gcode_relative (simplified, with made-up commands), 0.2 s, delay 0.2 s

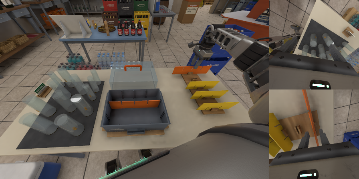R 482 -591 87, 0 0 -100, 96 -28 0, 34. L 355 378 257, 0 0 -100, 100 0 0, 110. Base. Head -19 50. Camera 113 -25 461, 60 -20 -77, -32 -95 0

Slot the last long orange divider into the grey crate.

T1 G91 G1 X0.0 Y0.0 Z-6.8
